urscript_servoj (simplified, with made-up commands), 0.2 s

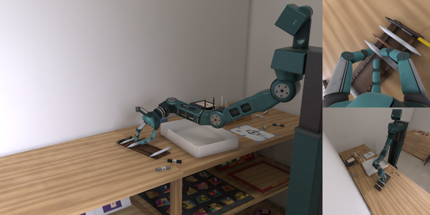R joints -24 52 50 69 -76 85, 601 416 47, 18 58 -79, 36 -79 -50, 24, tips 0 -20 153, 17 10 153, -18 10 152. Torso joints 526. Base. Camera -879 1284 747, 79 -54 -30, -56 -83 0
servoj([-0.4198, 0.9058, 0.8653, 1.2117, -1.3331, 1.4844])
rq_move(214)
set_thumb([0.000, -0.020, 0.153])
set_index([0.017, 0.010, 0.153])
set_middle([-0.018, 0.010, 0.152])
set_torso([0.526])
set_base([0.000, 0.000, 0.0000])

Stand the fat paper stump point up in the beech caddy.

servoj([-0.4188, 0.9221, 0.7955, 1.2241, -1.3154, 1.4318])
set_index([0.017, 0.010, 0.152])
set_middle([-0.017, 0.010, 0.152])
